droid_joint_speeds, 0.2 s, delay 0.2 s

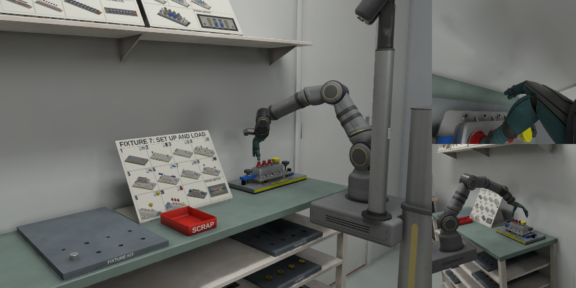R joints 8 28 24 90 -52 50 78, 583 27 124, -1 0 -100, 80 -60 0, 81, tips 12 -11 103, 18 89 104, 3 90 105. Torso joints 536. Base. Camera -634 1307 463, 75 -64 -16, -65 -76 -1

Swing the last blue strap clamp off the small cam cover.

[-0.42, 0.58, -0.08, -0.69, -0.04, 0.52, 0.46, 0.00, 0.000, 0.000, 0.000, 0.000, 0.000, 0.000, 0.000, 0.000, 0.000, 0.003, 0.000, 0.000, 0.00]
